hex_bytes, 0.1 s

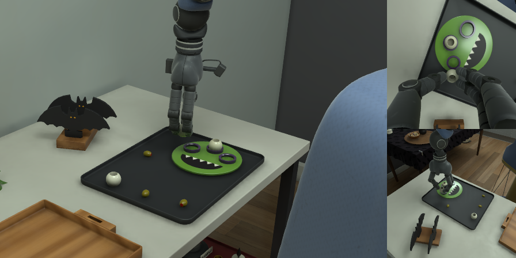R 13 596 1321, -1 100 0, -19 0 -98, 19, tips 0 -22 176, 15 19 178, -15 20 178. Camera 670, 2 42 91, 100 -6 0

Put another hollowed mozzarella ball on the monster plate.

84880982B800800801F8B800800800800800800800800800
